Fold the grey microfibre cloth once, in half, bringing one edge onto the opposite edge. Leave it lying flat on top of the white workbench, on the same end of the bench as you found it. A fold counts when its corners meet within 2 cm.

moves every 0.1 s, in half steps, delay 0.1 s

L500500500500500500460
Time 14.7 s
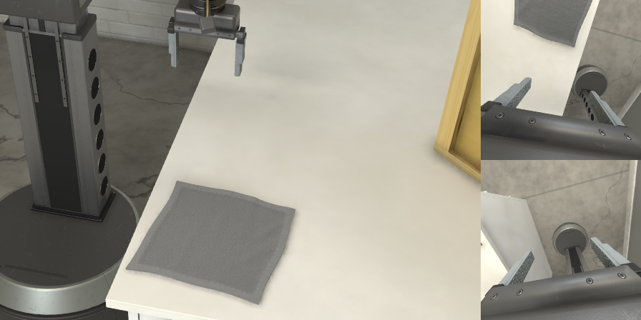C540 R372702562500600500402500519110e331611616 L494711564500600500402500520110e513627622

L491502484500500500460
L479504459499502498460
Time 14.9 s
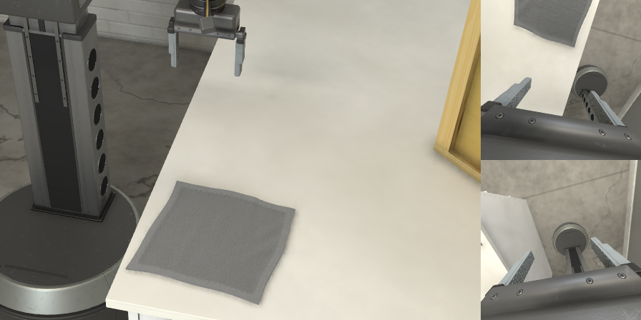C540 R372702562500600500402500519110e331612616 L494711563500600500402500520110e513627622

L468514431499504496460
L458528411499504496463
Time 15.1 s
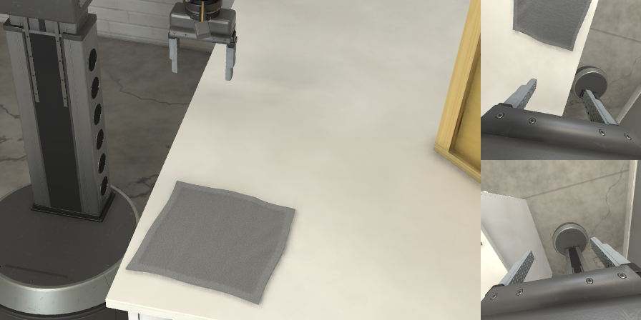C540 R372702562500600500402500519110e331612616 L492711558501600500402501520083e511626618

R497500499 L454544402500504496500
L454558402498504494500
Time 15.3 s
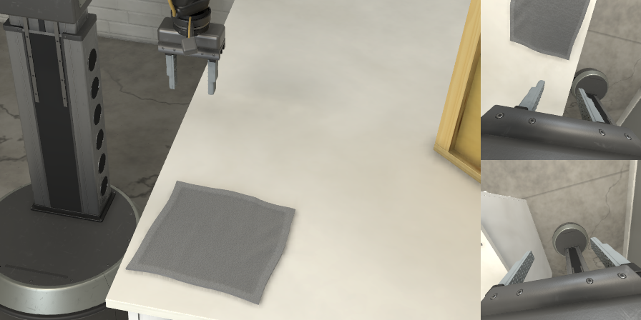C540 R372702562500600500402500519110e331612616 L487715548502600500402502522055e506626609

L456570406498504494500e455542398
L459578413496504495500e461558402
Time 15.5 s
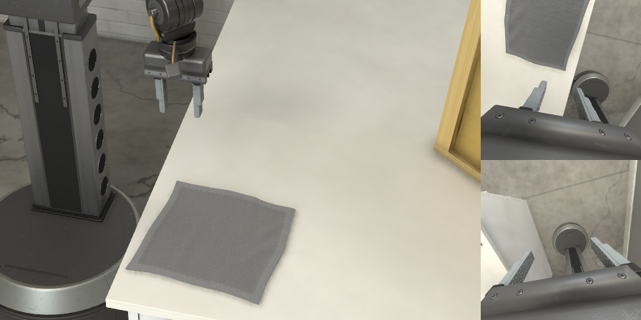C540 R372702562500600500402500519110e331611616 L483721538505600499403505523054e499628598

R500500500 L464588422496506495500e466568410
L467596427496506495500e462570416
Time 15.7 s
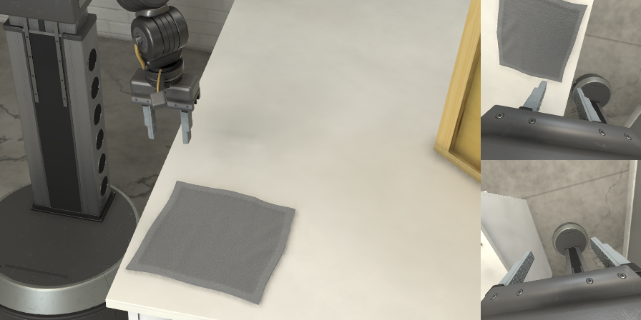C540 R372702562500600500402500519110e331611616 L479730529506600499403507525054e495633587

L471598438498504494500
L478596451498504494500
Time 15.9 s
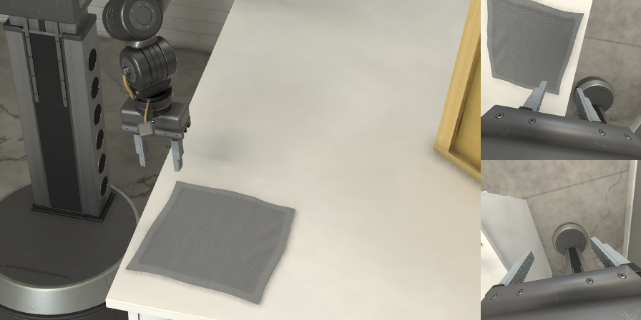C540 R372702562500600500402500519110e331612616 L475740522508600498404508527054e491641578

L484586465496506495500
L490572480
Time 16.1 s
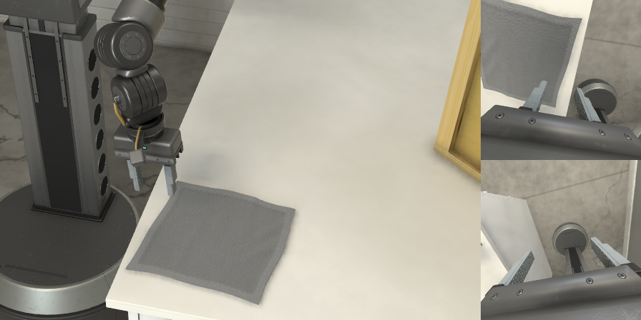C540 R372702562500600500402500519110e331611616 L473750518510599498405510528054e486647571

L497544493497502499500
hold
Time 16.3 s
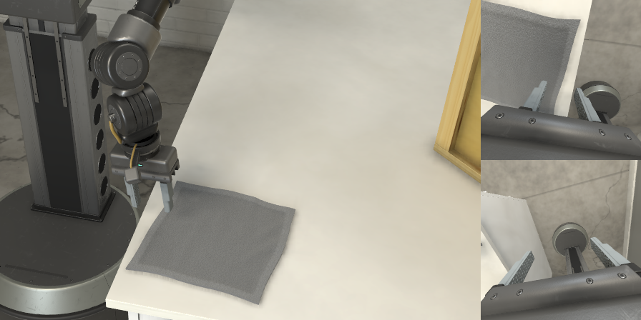C540 R372702562500600500402500519110e331611616 L472757516511599497405511529054e484652568

L500502500
hold
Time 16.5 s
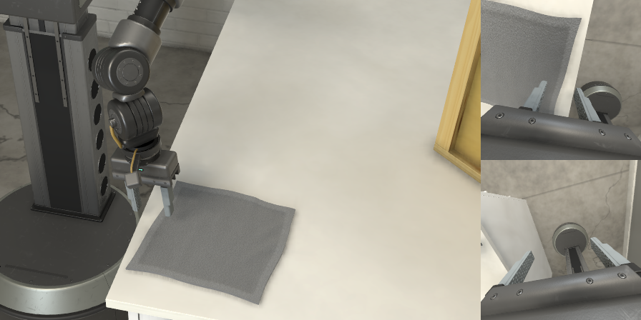C540 R372702562500600500402500519110e331611616 L472758516511599497405512529054e483653567

hold
hold
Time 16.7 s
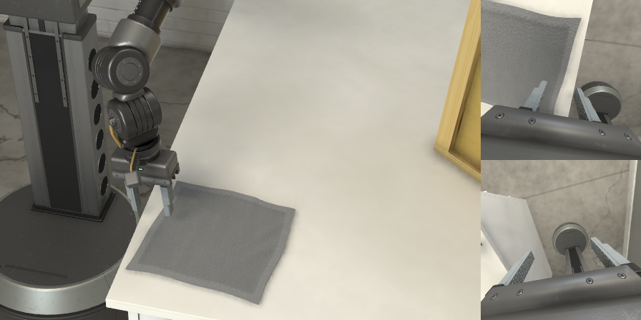C540 R372702562500600500402500519110e331612616 L472758516511599497405512529054e483653567

L499514498500500500472
L499530498
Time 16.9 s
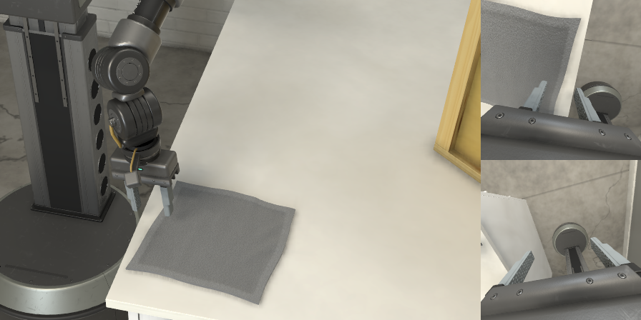C540 R372702562500600500402500519110e331612616 L472758516511599497405512529054e483653567

L499538498
L499534498499498498500
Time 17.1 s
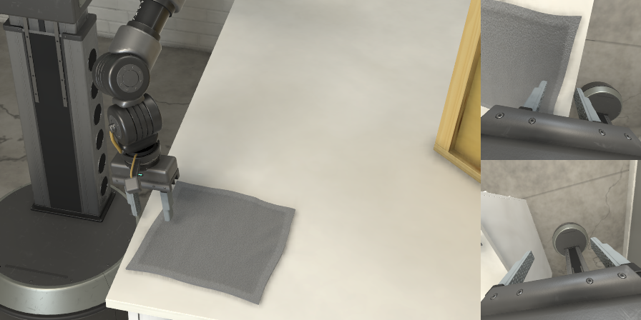C540 R372702562500600500402500519110e331612616 L472762516511599497405512529054e483655566

L498528501
L498522501500500500500
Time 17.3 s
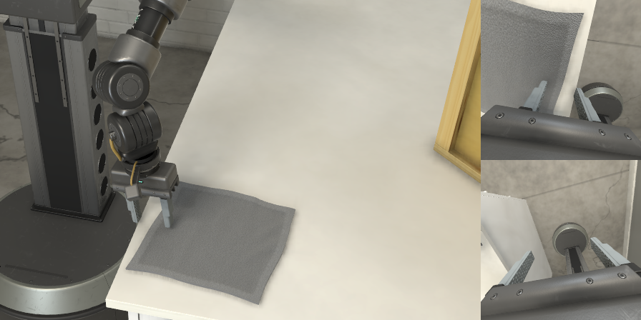C540 R372702562500600500402500519110e331612616 L472765515512599497405512529054e483658565

L503514501
L514512497499500498469
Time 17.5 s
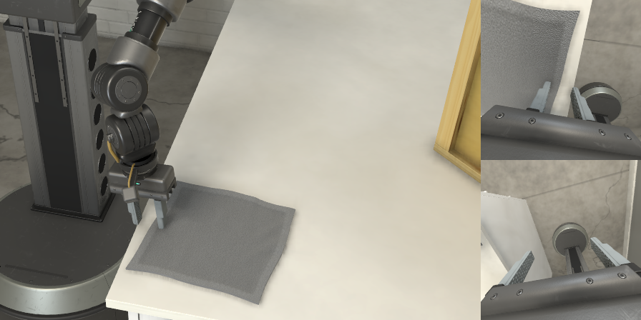C540 R371702563500600500402500519110e331611616 L470766516511599497405511529033e482659564

L519512494
L517510495499500498486
